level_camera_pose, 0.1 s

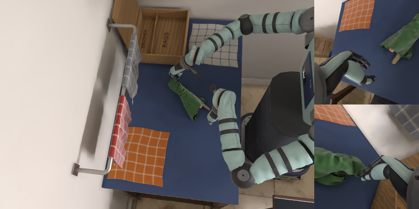R -21 1300 679, 0 100 0, -100 0 -5, 0, tips 10 33 106, 19 38 104, 5 45 107. L 155 1242 455, 36 87 35, 64 -50 59, 30, tips 13 -19 104, 18 -61 105, 3 -61 105. Base. Camera 1364, -8 92 38, 100 9 0
R495825420500600500400500495000t500500500i500500500m500500500 L539810364536587535564450559030t500500500i500500500m500500500 B500500500

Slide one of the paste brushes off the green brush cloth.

Rt505525491i497489494m500490495 L538814368530589534566455560023t500493499i500504499m500502500
